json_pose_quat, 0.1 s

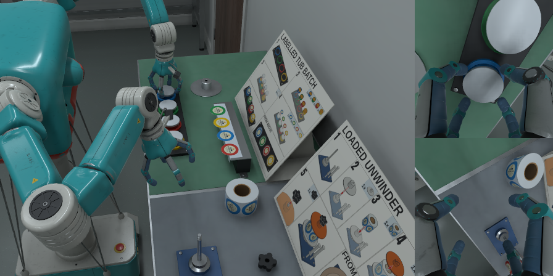R 384 -349 157, 31 -6 -95, 29 -95 15, 93, tips 0 -53 123, 53 0 123, 0 53 123, -53 0 123. L 414 166 47, -1 1 -100, -39 -92 0, 65, tips 0 39 123, 39 0 123, 0 -39 123, -39 0 123. Base. Camera 332 -1064 883, 14 74 -66, 98 -18 2
{"right": {"position": [0.384, -0.349, 0.157], "rotation": [0.056, 0.975, 0.156, 0.149], "gripper": 0.093, "thumb": [0.000, -0.053, 0.123], "index": [0.053, 0.000, 0.123], "middle": [0.000, 0.053, 0.123], "ring": [-0.053, 0.000, 0.123]}, "left": {"position": [0.414, 0.166, 0.047], "rotation": [0.002, -0.979, 0.201, 0.007], "gripper": 0.065, "thumb": [0.000, 0.039, 0.123], "index": [0.039, 0.000, 0.123], "middle": [0.000, -0.039, 0.123], "ring": [-0.039, 0.000, 0.123]}, "base": [0.000, 0.000, 0.000]}

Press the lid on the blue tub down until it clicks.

{"right": {"index": [0.054, 0.000, 0.123], "ring": [-0.054, 0.000, 0.123]}, "left": {"position": [0.414, 0.166, 0.054], "gripper": 0.063, "thumb": [0.000, 0.037, 0.123], "index": [0.037, 0.000, 0.123], "middle": [0.000, -0.037, 0.123], "ring": [-0.037, 0.000, 0.123]}}
